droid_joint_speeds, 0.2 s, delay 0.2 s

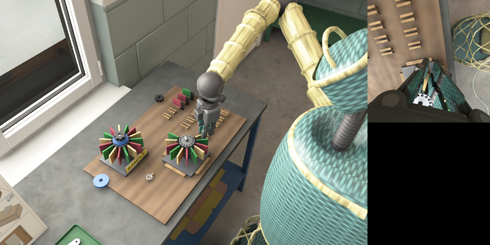R joints 118 37 75 135 -73 -78 -149, 476 -38 124, 2 -2 -100, -89 46 -3, 11. Torso joints 448. Camera 59 681 1046, 40 -56 -73, -81 -59 0

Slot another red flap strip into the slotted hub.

[0.12, 0.08, -0.19, -0.15, 0.03, 0.08, 1.25, 0.90, 0.003]
